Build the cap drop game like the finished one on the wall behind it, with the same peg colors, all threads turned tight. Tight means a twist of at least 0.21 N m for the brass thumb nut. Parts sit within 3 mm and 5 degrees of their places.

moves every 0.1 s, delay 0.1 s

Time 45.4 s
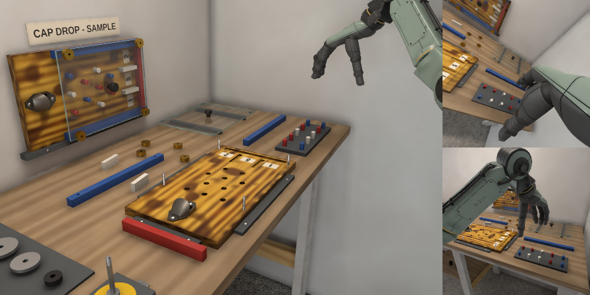C523 R581557520500600500426500568115t519487648i527625649m505626650r484626645e619543430

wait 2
Ri501500500m501500500r500488501
Ri502500500m502500500r500451492
Ri503500500m502500500r502430465
Rm502500500r503441438
Rr504473445
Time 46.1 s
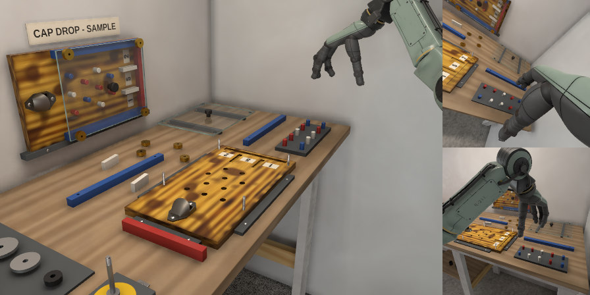C523 R581557520500600500426500568115t519487648i529625649m507626650r483575635e619543430

hold
Rr500500491
Ri500499500
R498500494t500504501i500494501m500496500
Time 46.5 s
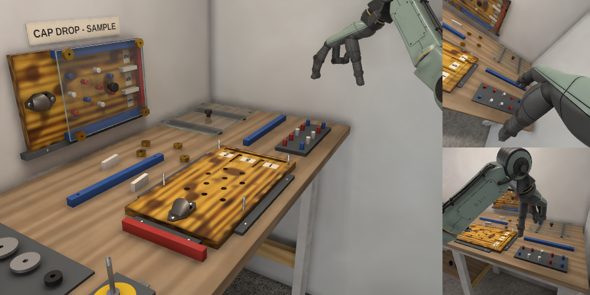C523 R581557520500600500426500568115t519487647i530625649m508626650r487549581e619543430

R494500484500499500500t500507501i500491501m500493500
R489500472500498500500t500510501i500489500m500490500
R485499463500497500500t500510500i500489500m500489500
R483500457500497500500t500510500i500490500m500489500
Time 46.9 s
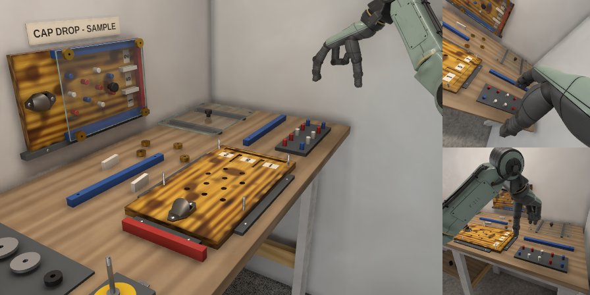C523 R579557513500600500425500567104t520494649i530615650m508619650r487548580e618546426

R482500454500497500500t500510500i500490500m500489500
R482500452499496500500t500511500i500490500m500490500
R482500452499496500500t500511500i501489500m500489500
R481500452499496500500t500511500i501489500m500489500
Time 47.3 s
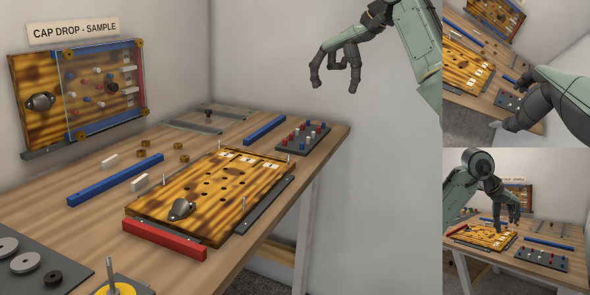C523 R572557493500600501422499563077t520507649i530602650m508605650r487548580e616554414

R481500451499496500500t500510500i500489500m500489500
R481500451499496500500t500510500i500489500m500489500
R481500451499496500500t500509500i500489500m500489500
R481500452499496500500t500509500m500489500
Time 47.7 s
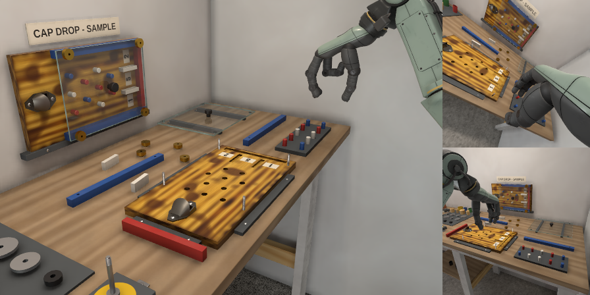C523 R564557472500600501419499558050t520520649i531587650m508591650r487548580e615559401

R481500452499497500500t500510500i500494500m500493500
R481500452499497500500t500510500i500496500m500495500
R482500452499496500500t500502499m500498499
R482500452499496500500t501509497i499493498m500492498r500500497
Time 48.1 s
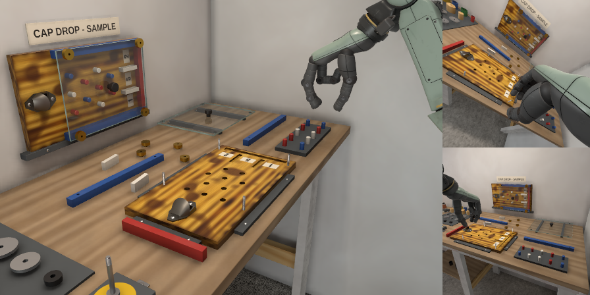C523 R555557451500600501416500554028t520532649i531578650m508580650r487548580e614563389

R481501452499496500500t500502500i500499500m500498500r499500500
R481501452499496501500t500504500i500498500m500499500r500500499
R482501452499496501500t500510498i499496499m500497499r500501498
R483506455499496500500t499499501i500502500m500501501r500500501
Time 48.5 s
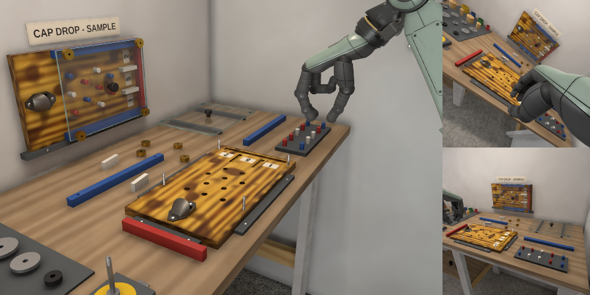C523 R547557429500600501413500549020t520536648i531575650m508576649r486548579e616565379

R485514461499497500500
R489520472499498500500
R494523485
R498518494
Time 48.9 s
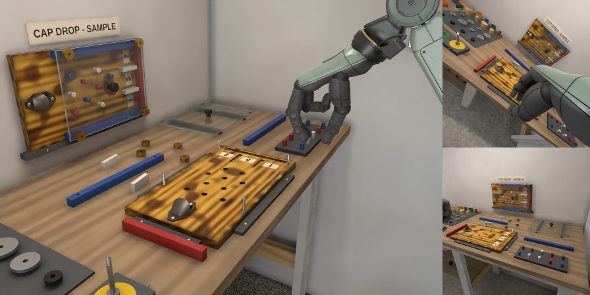C523 R541562412501600501411501545021t519536649i531577650m508577650r486548580e621566371

hold
hold
hold
R500500500
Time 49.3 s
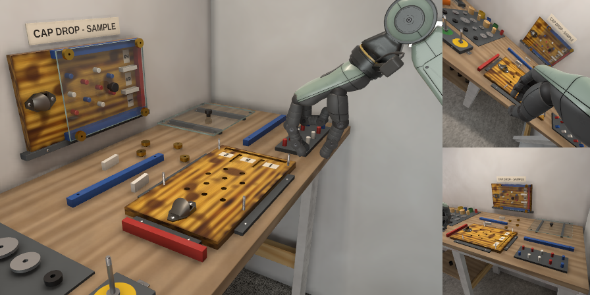C523 R541567411501600500411500545022t519536649i531577650m508577650r486548580e625566369

B500500499
B499500492
B498500481
B497500468
R501500501 B496500457
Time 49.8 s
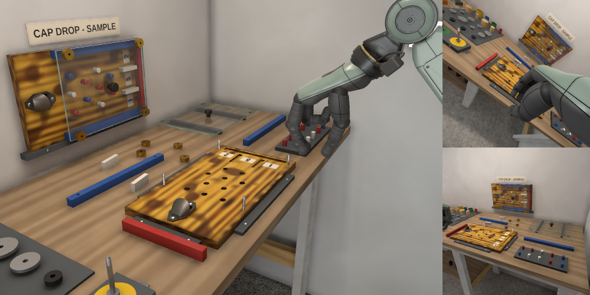C523 R542567413501600500412500547022t519536649i531577650m508577650r486548580e625566369

B495500449
B494500443
B494500441
B494500442
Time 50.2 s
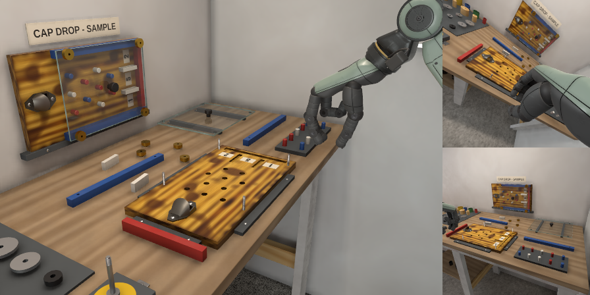C523 R554567426500600500420500560022t519536649i531577650m508577650r486548580e629566370

B494500446
B495500452
B496500462
B497500473
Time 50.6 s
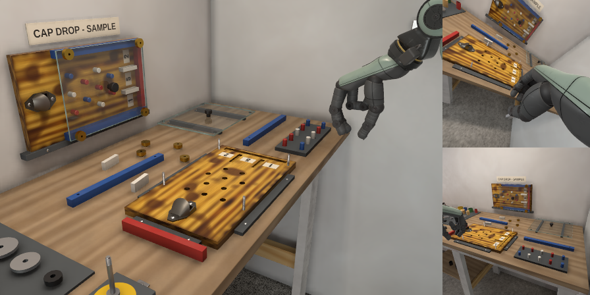C523 R569567438500600500431500572022t519536649i531577650m508577650r486548580e634566370

B498500486
R499500500 B503500495
B512500497
R499500501 B523500494
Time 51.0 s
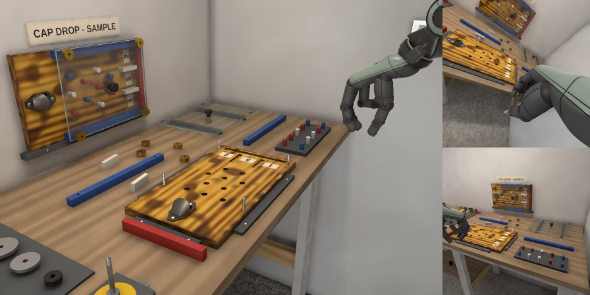C523 R575567442500600500435500576022t519536649i531577650m508577650r486548580e636566370

B535500491
B544500488
B551499485
B554499483
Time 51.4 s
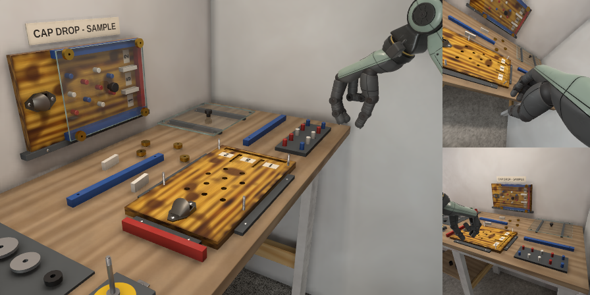C523 R571567456500600500437500578022t519536649i531577650m508577650r486548580e631566383

B554499485
B552499486
B546499487
B537500489
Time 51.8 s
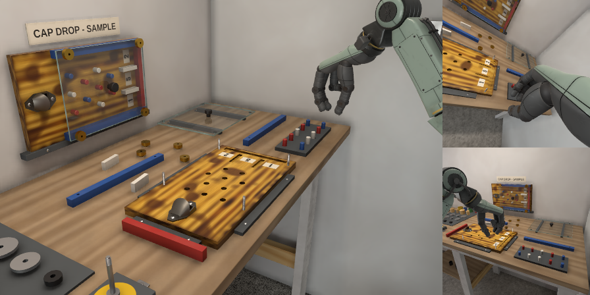C523 R567567482500600500441500581022t519536649i531577650m508577650r486548580e623566406

B527500493
B515500495
hold
hold
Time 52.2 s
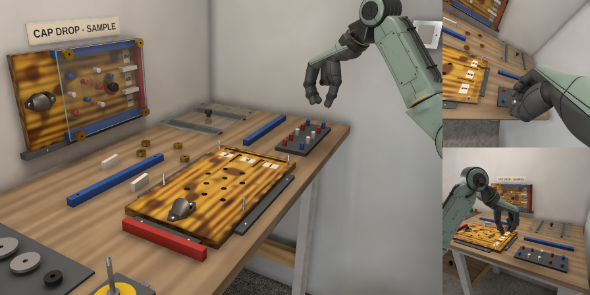C523 R565567496500600499443501582022t519536649i531577650m508577650r486548580e619566418

hold
hold
hold
hold
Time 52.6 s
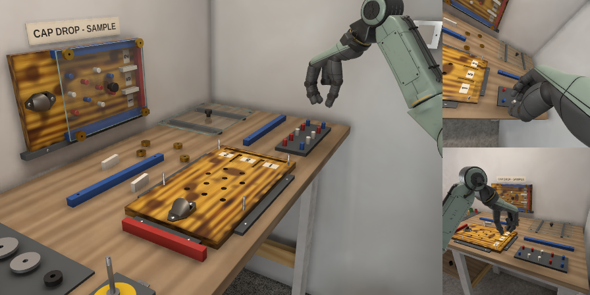C523 R566567495500600500443500582022t519536649i531577650m508577650r486548580e619566418

hold
hold
R494500508
R487500518
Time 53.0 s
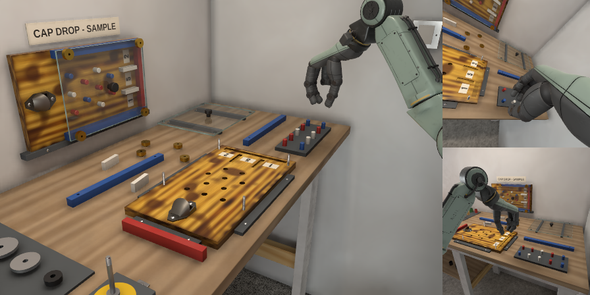C523 R566567495500600500443500582022t519536649i531577650m508577650r486548580e619566418

R481500526500501500500
R477501531
R475507533500502500500
R476515533
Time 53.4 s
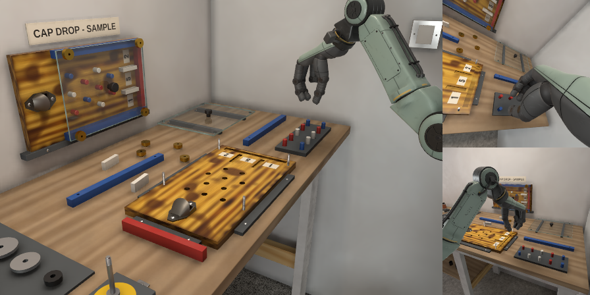C523 R558567505501600499444501583022t519536649i531577650m508577650r486548580e613565428

R480528527501501501500
R486538519501501501500
R492542511501501501500
R496540505
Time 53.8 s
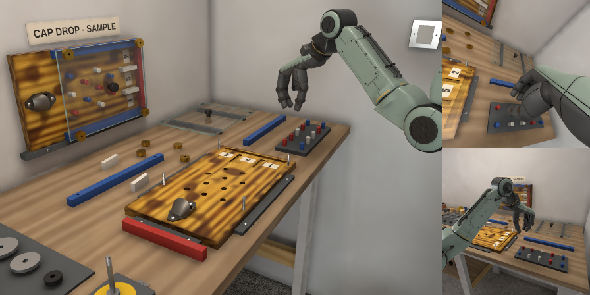C523 R549578517501600499446501584022t519536649i531577650m508577650r486548580e609564433

R499534501
R500526500
R501515500
hold
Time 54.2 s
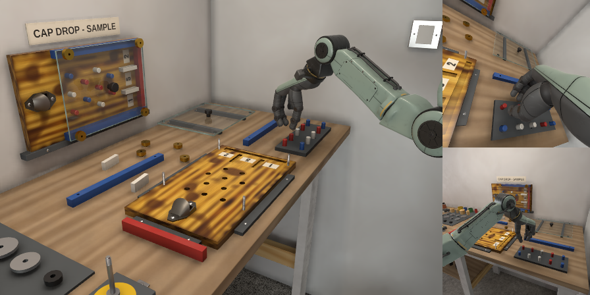C523 R548593519500600499446501584022t519536649i531577650m508577650r486548580e612565429

hold
R500500499
R499502499
R497509499
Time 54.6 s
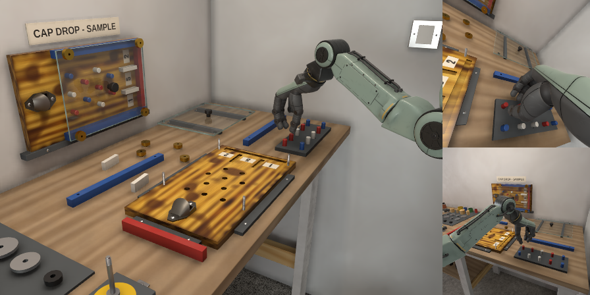C523 R548594519500600500446500584022t519536649i531577650m508577650r486548580e612565428

R496516499
R497520499
R499519500
R500514500
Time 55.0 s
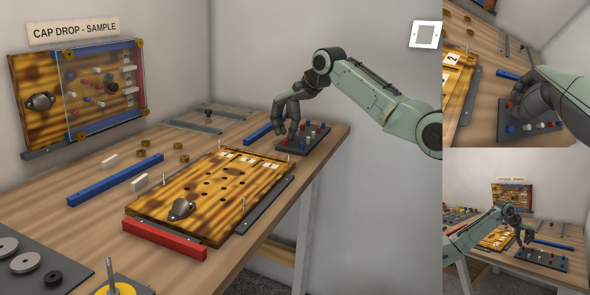C523 R547600519500600500446500584022t519536649i531577650m508577650r486548580e613565427

R501508500t500503500i500499500m500498500
R501504500t500506500i500496500m500494500
R500502500
Rt500506500i500495500m500494500
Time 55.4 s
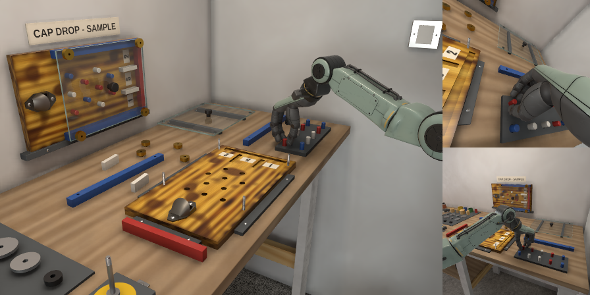C523 R547605519500600500446500584018t519538649i531576650m508575650r486548580e614565426

Rt500505500i500495500m500494500
Rt500505500i500495500m500494500
Ri500495500m500494500
Rt501504499i500499500m500499499
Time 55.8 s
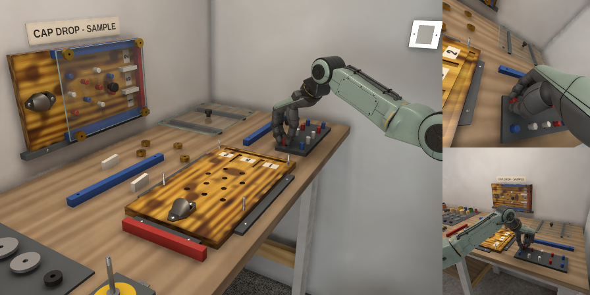C523 R547605519500600500446500584006t519544649i531570650m508567651r486548580e614565426

Rt501509497i499498499m500498498r500500498
R500499500t501513495i499496498m500497497r500500496
R500490500m500495498
R499479498t501511497i498492498m500495498r500500496
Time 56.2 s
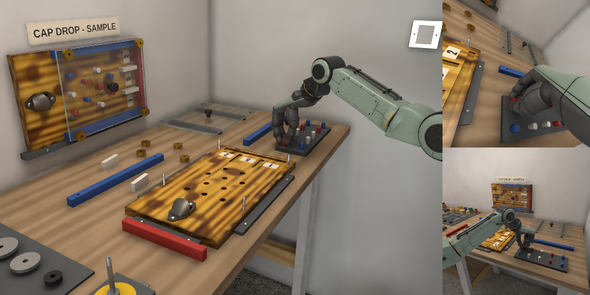C523 R547605518500600500446500584003t519546649i531571650m508566650r486548578e614565426

R495470493i498492497r500500497
R490468485500501500500r500500497
R483474474500501501500t501511496r500501497
R476482465500501502500
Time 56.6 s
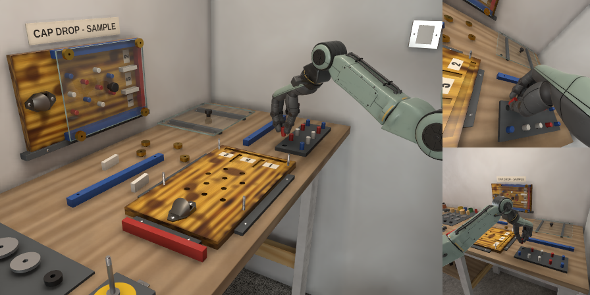C523 R544593515500600500447499585002t519546649i531570650m508565649r486548573e612565427

R473491460500501502500r500501497
R472497459500501502500
R472500459500501502500r500501497
R472500459500501502500
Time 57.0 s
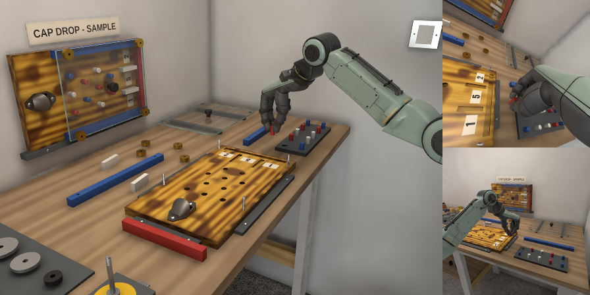C523 R533588499497600501448497586002t519546648i531570650m508565649r486550570e613566421

R472500459500501502500
R473501459499501502500r500501499
R473504459499501502500
R474508462500501502500
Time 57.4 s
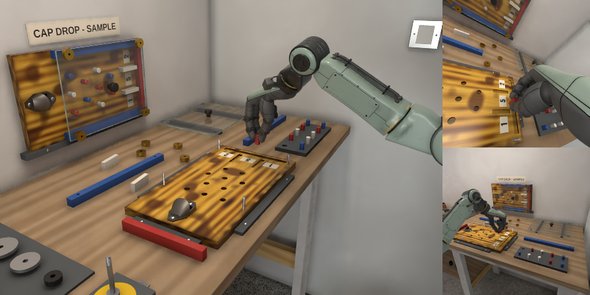C523 R521588480494600502450495587002t519546648i531570650m508565649r486551568e613566418

R479516470
R486524480499500501500
R494524490499500501500
R499520497
